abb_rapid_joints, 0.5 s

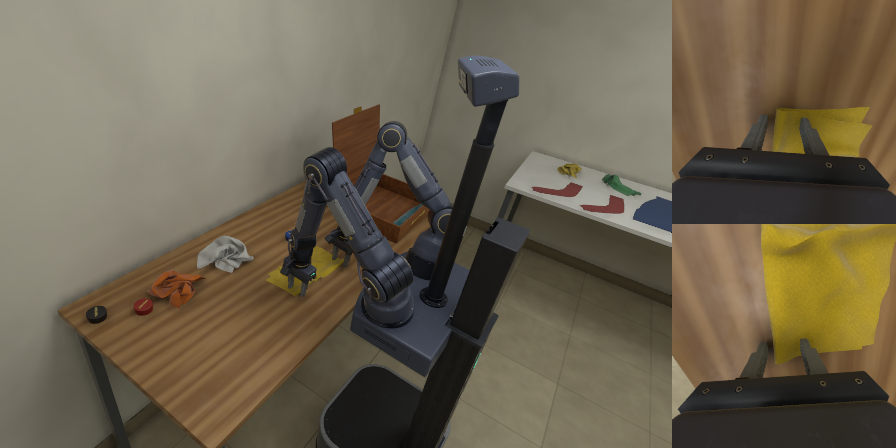R joints -27 52 -7 118 -43 20 -22, 374 -64 17, 5 0 -100, 100 -9 5, 46. L joints -17 46 -18 120 -28 15 -59, 394 172 18, 5 0 -100, 100 0 5, 46. Torso joints 592. Base. Camera -261 1013 1006, 44 -71 -55, -80 -59 11
T_ROB_R: MoveAbsJ [-26.7,51.8,-7.5,118.1,-43.5,20.5,-21.6], vmax, fine, tool0;
T_ROB_R: g_MoveTo 46.1;
T_ROB_L: MoveAbsJ [-17.0,46.1,-18.2,120.1,-27.8,15.3,-59.4], vmax, fine, tool0;
T_ROB_L: g_MoveTo 45.9;
Set_torso [592.2];
Set_base [0.0,0.0,0.0];

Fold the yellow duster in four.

T_ROB_R: MoveAbsJ [-25.5,52.3,-7.0,117.2,-43.4,20.5,-22.5], vmax, fine, tool0;
T_ROB_R: g_MoveTo 34.8;
T_ROB_L: MoveAbsJ [-16.2,47.0,-17.7,118.9,-27.7,15.6,-59.7], vmax, fine, tool0;
T_ROB_L: g_MoveTo 32.5;
Set_base [0.0,-0.2,0.0];
